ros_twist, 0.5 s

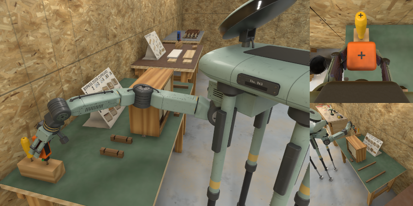R 591 702 163, 45 36 -82, 62 -78 -1, 65. Base. Camera -295 719 731, 74 -51 -45, -58 -82 -2

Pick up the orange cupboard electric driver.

twist: {linear: {x: 0.000, y: 0.001, z: 0.000}, angular: {x: 0.00, y: 0.00, z: 0.00}}
gripper: {position: 0.022}
cmd_vel: {linear: {x: 0.000, y: 0.000}, angular: {z: 0.000}}
